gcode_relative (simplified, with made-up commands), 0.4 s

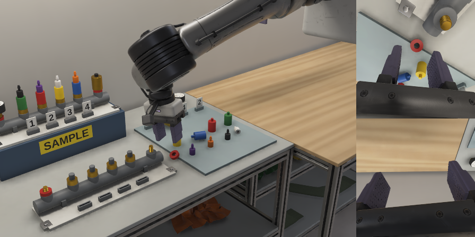R 380 -203 1057, 0 0 -100, 0 100 0, 94. L 339 359 841, -14 -7 -99, 97 18 -15, 43. Base. Camera -408 1152 1428, 60 -67 -44, -75 -66 -1

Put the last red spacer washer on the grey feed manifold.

T2 G91 G1 X-0.9 Y-5.6 Z-8.7 A-0.3 B0.2 C-1.9 S43.5
